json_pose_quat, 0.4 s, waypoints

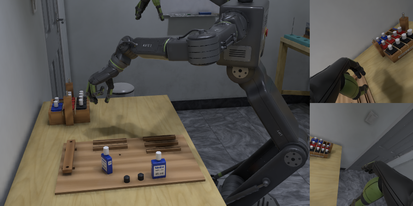R 423 52 386, 0 0 -100, 100 0 0, 96, tips 15 -12 123, 21 106 124, 4 106 125, -13 107 122, -28 104 102. L 443 484 149, 2 0 -100, -89 -46 -2, 24, tips 15 -27 124, 24 -67 125, 6 -66 125, -10 -40 66, -22 -39 60. Base. Camera -165 1526 611, 33 -87 -37, -93 -36 0
{"right": {"position": [0.423, 0.052, 0.386], "rotation": [0.000, 0.707, 0.707, -0.001], "gripper": 0.096, "thumb": [0.015, -0.012, 0.123], "index": [0.021, 0.106, 0.124], "middle": [0.004, 0.106, 0.125], "ring": [-0.013, 0.107, 0.122], "little": [-0.028, 0.104, 0.102]}, "left": {"position": [0.443, 0.484, 0.149], "rotation": [0.006, -0.855, 0.519, -0.007], "gripper": 0.024, "thumb": [0.015, -0.027, 0.124], "index": [0.024, -0.067, 0.125], "middle": [0.006, -0.066, 0.125], "ring": [-0.010, -0.040, 0.066], "little": [-0.022, -0.039, 0.060]}, "base": [0.000, 0.000, 0.000]}

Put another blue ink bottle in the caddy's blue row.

{"right": {"position": [0.424, 0.052, 0.386]}, "left": {"position": [0.320, 0.565, 0.141], "rotation": [0.001, -0.828, 0.560, -0.005], "little": [-0.021, -0.039, 0.060]}}
